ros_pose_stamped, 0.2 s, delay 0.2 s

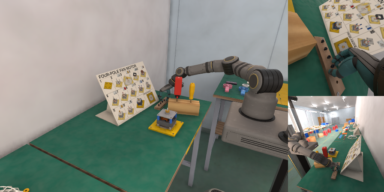R 598 -188 28, 0 0 -100, 86 50 0, 20, tips 13 23 104, 20 56 105, 5 56 105. Base. Camera 139 938 577, 44 -80 -40, -87 -49 1
pose: {position: {x: 0.5977, y: -0.1883, z: 0.0281}, orientation: {x: 0.498, y: 0.867, z: 0.002, w: 0.000}}
gripper: {position: 0.0200}
thumb: {thumb_x: 0.0126, thumb_y: 0.0230, thumb_z: 0.1043}
index: {index_x: 0.0204, index_y: 0.0555, index_z: 0.1054}
middle: {middle_x: 0.0054, middle_y: 0.0556, middle_z: 0.1053}
base: {forward: 0.0000, left: 0.0000, turn_left: 0.000}

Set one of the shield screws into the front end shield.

pose: {position: {x: 0.5977, y: -0.1883, z: 0.0308}, orientation: {x: 0.497, y: 0.868, z: 0.001, w: 0.000}}
gripper: {position: 0.0201}
thumb: {thumb_x: 0.0121, thumb_y: 0.0226, thumb_z: 0.1046}
index: {index_x: 0.0194, index_y: 0.0555, index_z: 0.1054}
middle: {middle_x: 0.0054, middle_y: 0.0561, middle_z: 0.1056}
base: {forward: -0.0001, left: -0.0001, turn_left: 0.000}
